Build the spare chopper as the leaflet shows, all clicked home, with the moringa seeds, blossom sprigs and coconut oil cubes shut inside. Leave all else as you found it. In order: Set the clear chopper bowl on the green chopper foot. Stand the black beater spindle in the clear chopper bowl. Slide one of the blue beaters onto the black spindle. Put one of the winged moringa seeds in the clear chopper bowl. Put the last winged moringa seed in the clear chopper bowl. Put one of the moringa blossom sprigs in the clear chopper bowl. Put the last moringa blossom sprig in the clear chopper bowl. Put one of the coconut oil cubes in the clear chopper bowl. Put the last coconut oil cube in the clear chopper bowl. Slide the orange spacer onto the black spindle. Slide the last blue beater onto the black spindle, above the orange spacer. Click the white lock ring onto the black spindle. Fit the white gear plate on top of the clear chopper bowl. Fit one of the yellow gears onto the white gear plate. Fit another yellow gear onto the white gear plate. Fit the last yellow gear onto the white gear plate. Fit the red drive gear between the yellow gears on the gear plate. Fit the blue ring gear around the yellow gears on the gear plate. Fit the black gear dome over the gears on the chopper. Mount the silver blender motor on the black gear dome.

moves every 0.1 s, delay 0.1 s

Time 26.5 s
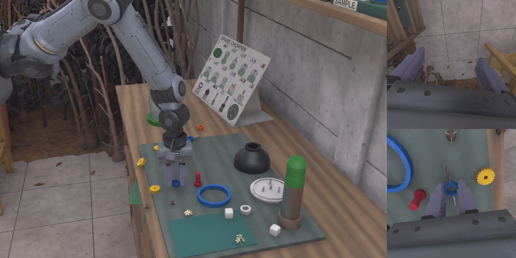C527 R491674504500600500401500489025e456539488 L339651684500600500400500503094e303612602

R494487544
R493489551
R492490554
R492489555
R493489554
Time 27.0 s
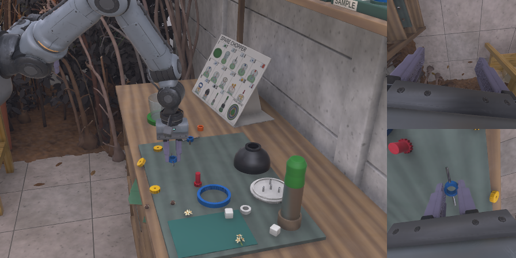C527 R487666531500600500401500489025e458537496 L339651684500600500400500503094e303612602

R492490554
R492490554
R493489555
R493489554
R493490554
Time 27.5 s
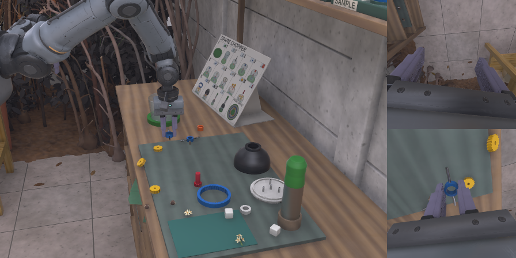C527 R483661558500600500401500489025e465541505 L339651684500600500400500503094e303612602

R492490554
R492489555
R493489554
R494490552
R494492544
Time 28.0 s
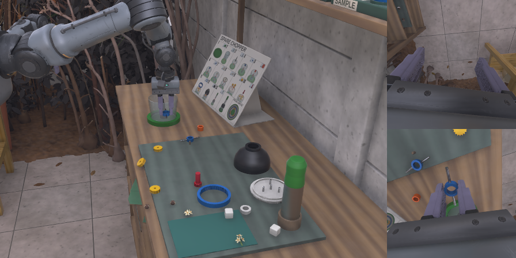C527 R479655588500600500401500489025e473553521 L339651684500600500400500503094e303612602

R495495534
R497496528e499504526
R497496529e492483530
R496496537e484470540
R494499543e480473547
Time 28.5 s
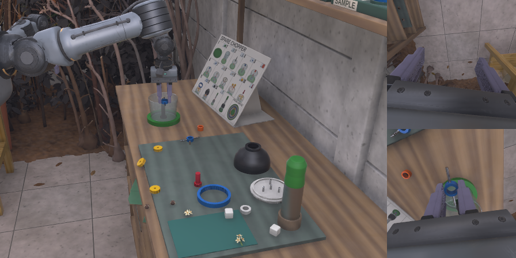C527 R476652609500600500401500489025e473556543 L339651684500600500400500503094e303613602

R493501543
R494503540
R495507531
R497511518
R499510507
